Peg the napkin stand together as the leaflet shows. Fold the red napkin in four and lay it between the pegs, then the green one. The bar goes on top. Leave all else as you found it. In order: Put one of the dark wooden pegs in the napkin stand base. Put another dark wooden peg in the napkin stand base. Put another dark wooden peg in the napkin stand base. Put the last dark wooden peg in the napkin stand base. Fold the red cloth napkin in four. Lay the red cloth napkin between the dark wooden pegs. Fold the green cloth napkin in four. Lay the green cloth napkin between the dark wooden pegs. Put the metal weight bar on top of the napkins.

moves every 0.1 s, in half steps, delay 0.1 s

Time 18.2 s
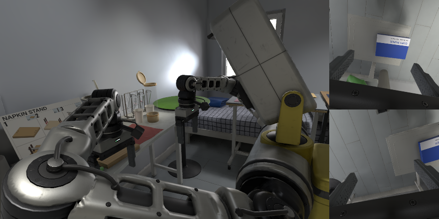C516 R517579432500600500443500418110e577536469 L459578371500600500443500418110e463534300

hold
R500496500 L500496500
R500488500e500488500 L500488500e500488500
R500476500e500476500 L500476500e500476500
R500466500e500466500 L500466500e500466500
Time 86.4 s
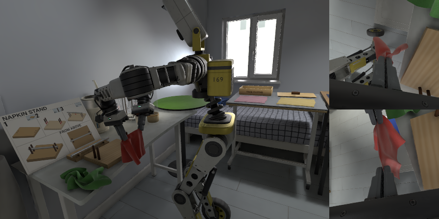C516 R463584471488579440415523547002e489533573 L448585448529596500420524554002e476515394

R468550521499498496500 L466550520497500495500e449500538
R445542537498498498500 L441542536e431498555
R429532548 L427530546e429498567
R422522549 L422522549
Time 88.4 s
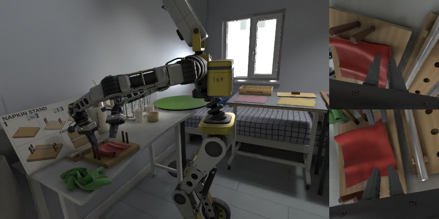C516 R416603502484581443414517549015e490541559 L400604478524597502418519554016e445525442

R492456533517508507500 L474456510504508523500
R519438528523510498500 L490436500500514524500e506448454
R541426532526512492500 L494432475494520523500
R554422540528516491504 L490444443486528520503
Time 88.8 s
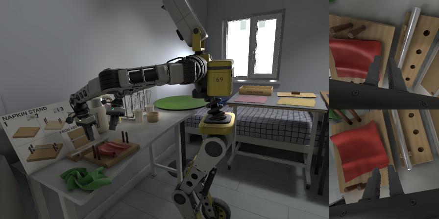C516 R419591509479588458418508557015e488531573 L397592478506600500422504562016e446516434

R568438555524520488500 L482476418482530511500
R579464569517526485504 L479512403479528502500e507498481
R583488580511528482500 L476534396478524498500e501506494
R587498582509530481503 L473538398478524496500
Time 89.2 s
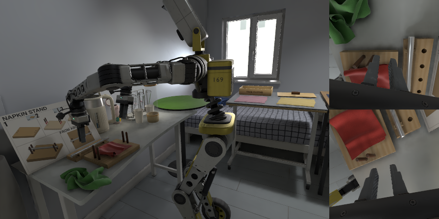C516 R435582523482595475431506572023e492518590 L392593458500599485436511576019e448514428

R587502582509530483500 L475538398477524494500
R587504582509530483503 L477538400477524494500
R587504582509530483500 L478530415481520495500
R587504584509530483504 L483522436487514496500
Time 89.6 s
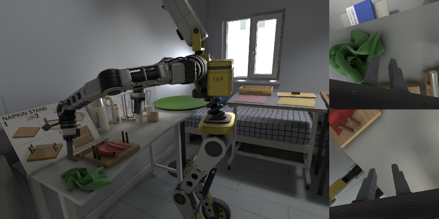C516 R454582541489598485450508586029e503514606 L386600437501595470451527583019e448520430

R585504584509532485500 L490514464492508499500
R585504584510532488503e561482555 L496506487
R585504582512530488500e562480550
R585502580512530488500
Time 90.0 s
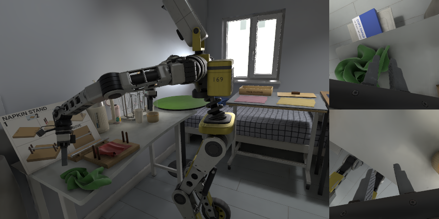C516 R473583559495600494472504596036e517510619 L385602432500594466454530584019e448521430

R573502570510526490500 L500500500
R555502554508520491500
R535502533505512495500
R514502513
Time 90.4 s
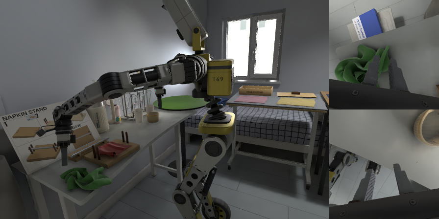C516 R485583571500600500487500599036e528509626 L385602432500594466454530584019e448521430

hold
hold
L500502500500502498500
L498512498505514493500
L497526495510524490500
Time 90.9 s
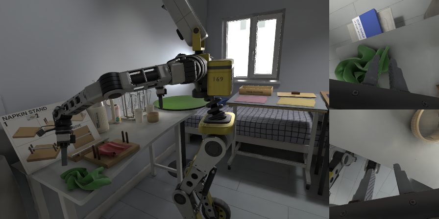C516 R486583571500600500487500599036e529510626 L385603432501594467456530585019e448522431

L499536492510524490500
L499538492506518491500
L499536492503510496500
L499532492
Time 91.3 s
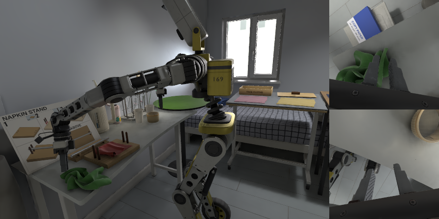C516 R486583571500600500487500599036e529510626 L385610430503596472472528592019e448528434

L501518494
L500506498
hold
L500500500500500500492
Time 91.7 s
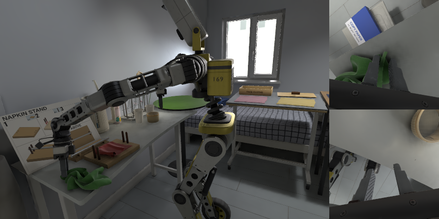C516 R486583571500600500487500599036e529510626 L385613429502596472473528592019e448530434

hold
L500500500500500500494
L500500500500500500496
L500500500500500500497
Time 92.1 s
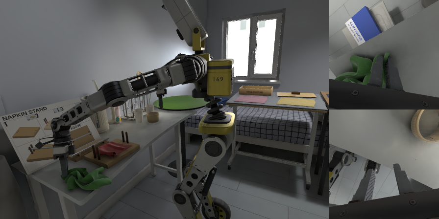C516 R486583571500600500487500599036e529510626 L385613429502596472473527592004e448530434

L500500500500500500497
hold
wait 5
L511480496503500496500
L526456492505498495500e509456451
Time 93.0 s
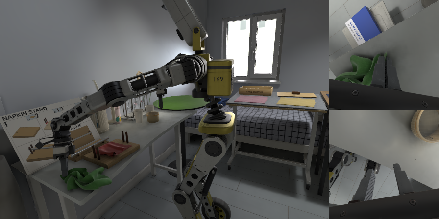C516 R486583571500600500487500599036e529510626 L385613429503596472473527592002e448529432

L543432487507498493500e519438428
L555414485508498489500e532438420
Re500496500 L560404482508496489500e542444422
L562404482510496488500e545454431
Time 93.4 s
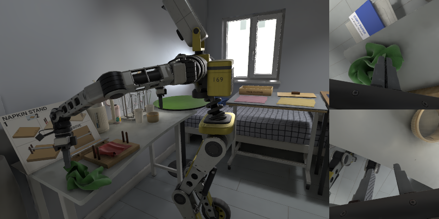C516 R486583571500600500487500599036e529509626 L395597426509597477473524593002e455515416

L562404482510498488500e548464437
L564404485508498487500
L572410496506496487500
L578416508504496487500
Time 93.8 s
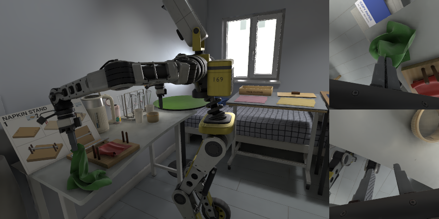C516 R486583571500600500487500599036e528509626 L408576423517597484473520594002e466509402

L585430523498498486500
L590442540496498487500
L592454553494496487500
L591462561494496489500
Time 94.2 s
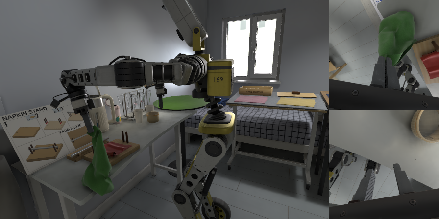C516 R486583571500600500487500599036e528509626 L427562429525595484473523593002e473509396

L583468571
L577474581498498498500e495484505
L568480589502496502500
L560484598505496505500
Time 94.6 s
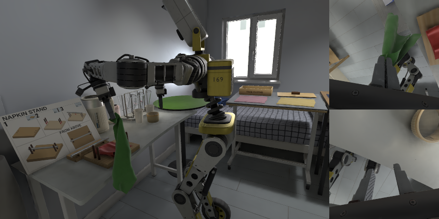C516 R486583571500600500487500599036e528509626 L445556445528594481472527592002e472507397

L555488601507496507500
L553490603506496509500e462466542
L553492603506498509500
L555492605506498509500
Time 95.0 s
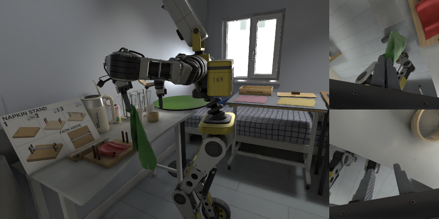C516 R486583571500600500487500599036e528509626 L458553466522597486468521592002e464500406

L555498605506496509500
L555504605508496510500e454460585
L555512605508498510500e457462596
L555516603508498510500e463464607
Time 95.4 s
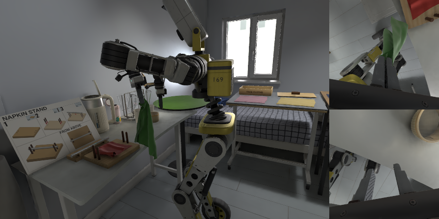C516 R486583571500600500487500599036e528509626 L470553488514598490465515593002e454492425

L555518603508498510500e469470616
L555518603508498510500e478474624
L555522605508496510500e487480630
L553528603508496510500e499486632
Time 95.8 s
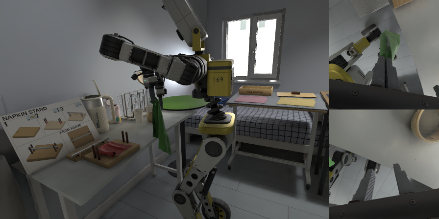C516 R486583571500600500487500599036e528509626 L482557509507600495463508593002e450485452

L548546594508498510500
L540566584507500507500
L523588563506500503500
L506602544e498554567
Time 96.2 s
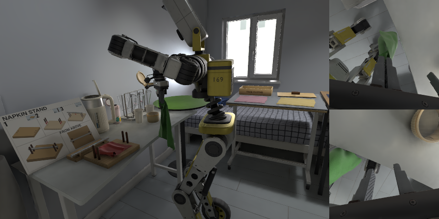C516 R486583571500600500487500599036e528509626 L491569528500600498461502592002e451489476

L482600533e496556544
L458590529e492558523
L439576526e489550504
L425562523
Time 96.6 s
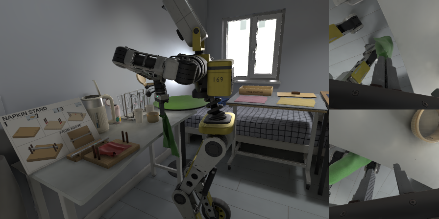C516 R486583571500600500487500599036e528509626 L485590534501600499461501592002e449501482

L419550524502500502500
L412542525504500503500
L408532524505500505500
L404524524505500507500e497520495
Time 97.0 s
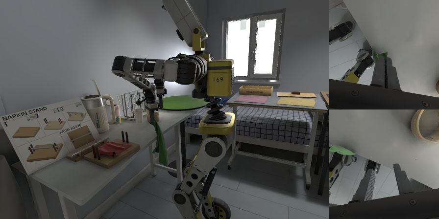C516 R486583571500600500487500599036e529509626 L467600540500600501461499592002e447510480

L402518523507500507500e498514498
L402514523507500507500
L400512523506498509500
R496500497500502500500 L400512523508498510500
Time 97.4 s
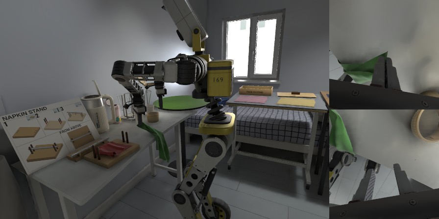C516 R486583571500600500487500599036e529510626 L445604545495600505461494592002e447515480

R480502488500506500500 L402512523509500508500
R456506474500510500500 L403514521507500507500e507532516
R430510457500516500500 L402514523506500509500e513532529
R416512447500518500500 L404512524506500509500e518540536
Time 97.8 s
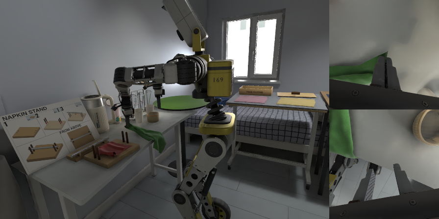C516 R479584567500600500493500600036e519510620 L424607550489599510461487591002e449522483

R425512452500516500500 L420510518507500507500e518540536
R445508466500512500500 L441508514505500505500e521532532
R471502483500508502500 L468502509
R491500494
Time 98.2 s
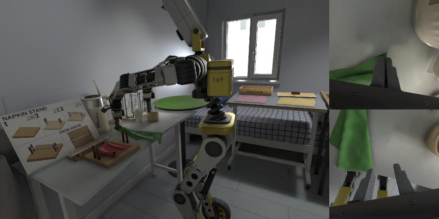C516 R464586558501600500504500600036e508512612 L408609554486598514462482591002e453529490

hold
L500500500
hold
hold
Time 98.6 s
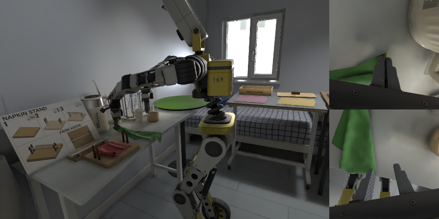C516 R464586558500600500505500600036e508512612 L408609554485598514462481591002e453529490

hold
hold
hold
hold
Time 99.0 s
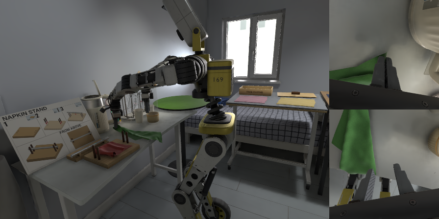C516 R464586558500600500505500600036e508512612 L408609554485598514462481591002e453529490

hold
hold
hold
hold
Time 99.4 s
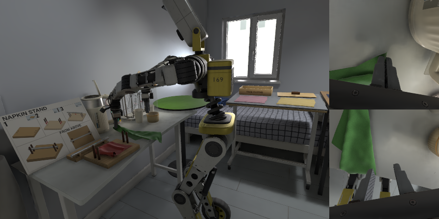C516 R464586558500600500505500600036e508512612 L408609554485598514462481591002e453529490

R506516489500502500500
R514532478500504500500
R522548469500506500500
R525558464500508500500
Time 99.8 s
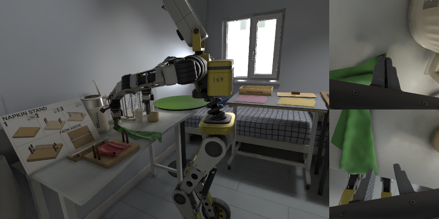C516 R466591555500600500507500600036e506515610 L408609554485598514462481591002e453529490

R528564458500508500500
R528564458500510500500
R528562458498510500500
R525560462498508500500
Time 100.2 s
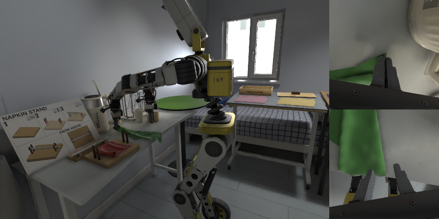C516 R472605546500600500514500599036e502524605 L408609554485598514462481591002e453529490

R519552475e488526478
R511542486500502500500e493520484
R503534494
R502530498
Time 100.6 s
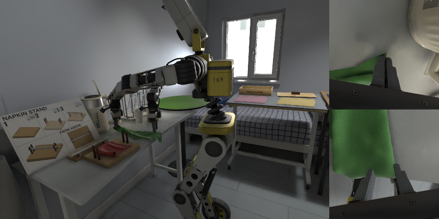C516 R475615541500600500517500599036e500530601 L408609554485598514462481591002e453529490

R500518500
hold
hold
hold
